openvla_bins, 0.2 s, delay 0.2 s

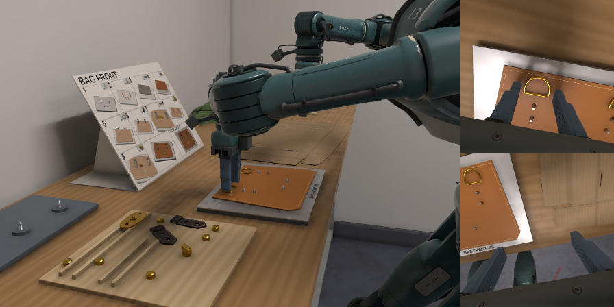R 196 -116 1117, 0 96 28, 30 -27 91, 92. L 1 61 960, 1 96 28, 35 -26 90, 46. Base. Camera 371, -1 -96 -28

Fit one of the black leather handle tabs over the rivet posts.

128 128 128 128 128 128 212 112 132 101 128 129 129 97 128 128 128
